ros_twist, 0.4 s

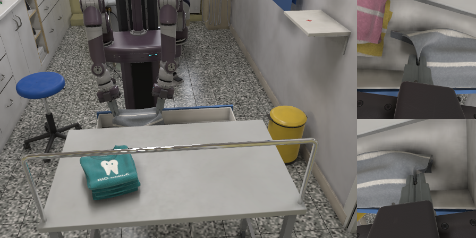R 386 -118 817, 22 24 -94, -1 -97 -25, 5. L 385 83 816, 22 -24 -95, 0 -97 25, 3. Base. Camera 1736 67 1696, -82 7 -57, 9 100 -1

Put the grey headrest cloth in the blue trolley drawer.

right_twist: {linear: {x: 0.033, y: 0.004, z: -0.039}, angular: {x: -0.03, y: -0.02, z: -0.01}}
right_gripper: {position: 0.000}
left_twist: {linear: {x: 0.033, y: 0.003, z: -0.040}, angular: {x: 0.02, y: -0.01, z: 0.00}}
left_gripper: {position: 0.000}
cmd_vel: {linear: {x: 0.000, y: 0.000}, angular: {z: 0.000}}
